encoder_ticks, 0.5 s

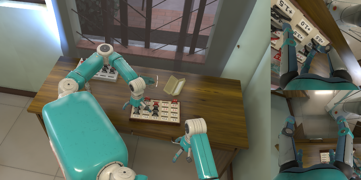R joints 74 71 -42 119 102 -107 -23, 397 -278 181, 0 0 -100, 0 100 0, 126, tips 0 -73 123, 72 0 123, 0 72 123, -72 0 123. L joints 88 49 -75 120 -89 86 -40, 380 127 65, -1 0 -100, -63 -78 0, 0, tips 0 7 123, 81 0 120, 0 -6 123, -76 0 122. Torso joints 304. Base. Camera -80 -592 1197, 35 56 -75, 85 -53 0
2895,2854,1573,3406,3214,825,1784,126,0,-73,123,72,0,123,0,72,123,-72,0,123,3052,2608,1193,3410,1037,3023,1591,0,0,7,123,81,0,120,0,-6,123,-76,0,122,304,0,0,2048

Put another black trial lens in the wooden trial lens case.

2895,2854,1573,3405,3214,825,1784,126,0,-73,123,72,0,123,0,72,123,-72,0,123,3052,2608,1192,3410,1036,3023,1591,11,0,13,123,83,0,118,0,-13,124,-79,0,120,304,0,0,2048
